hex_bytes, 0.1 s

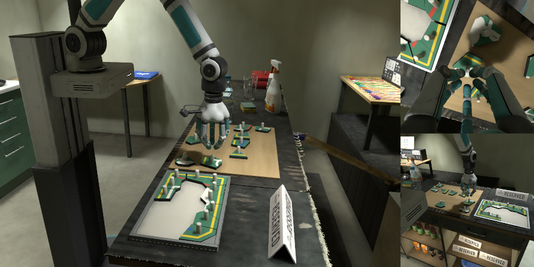R 43 418 935, 0 100 0, 60 0 80, 24, tips 0 -20 147, 19 -6 146, 12 16 147, -12 16 147, -19 -6 146. Base. Camera 505, 0 38 93, 100 0 0

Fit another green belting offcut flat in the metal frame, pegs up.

80E80B87D800800800D9A800800800800800800800800800800800800800800800800800800
